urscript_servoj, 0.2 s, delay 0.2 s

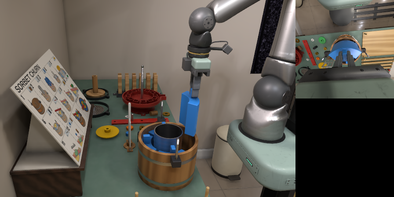R joints -26 -13 -20 131 -5 61 10, 328 15 319, 0 0 -100, 2 100 0, 14. Torso joints 534. Base. Camera 596 734 632, -14 -90 -41, -99 14 3
servoj([-0.4581, -0.2317, -0.3515, 2.2926, -0.0888, 1.0705, 0.1787])
rq_move(223)
set_torso([0.534])
set_base([0.000, 0.000, 0.0000])

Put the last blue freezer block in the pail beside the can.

servoj([-0.4572, -0.2147, -0.3569, 2.3155, -0.0852, 1.0314, 0.1630])
rq_move(255)
